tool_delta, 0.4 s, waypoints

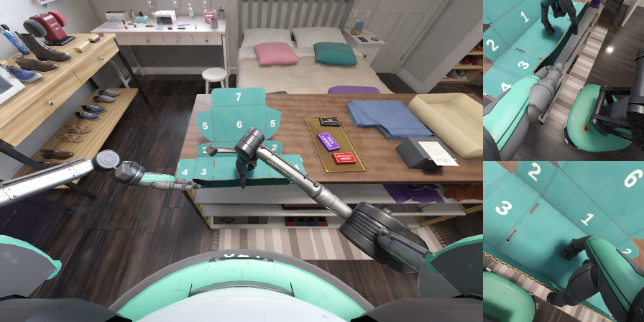R 4 523 304, 2 94 -34, -4 34 94, 71, tips 15 3 125, 23 89 125, 6 89 125, -10 40 66, -21 39 59. L -219 507 187, 23 78 -58, -70 -28 -65, 29, tips 56 -104 74, 27 -143 97, 4 -152 104, -18 -144 98, -40 -123 85. Base. Head 0 52. Camera 1374, 0 81 58, 100 0 0

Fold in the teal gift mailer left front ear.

R499499510507499499501t500501500i502501501m501504500r501500500l500500499 L490444469483491523501t501501500i500500500m500499498r499500500l500501501 B500500500 E502500
